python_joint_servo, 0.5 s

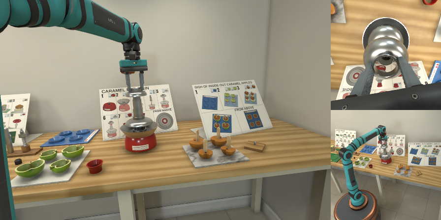R joints -11 1 89 0 90 -39, 652 118 278, 0 0 -100, -77 64 0, 47. Base. Camera 34 -339 337, 87 44 -21, 44 -89 -6
arm.servo_j([-0.198, 0.011, 1.550, -0.005, 1.579, -0.675])
arm.gripper.move(0.047)
base.move(0.000, 0.000, 0.000)

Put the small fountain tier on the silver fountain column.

arm.servo_j([-0.198, 0.009, 1.577, -0.003, 1.553, -0.675])
arm.gripper.move(0.037)
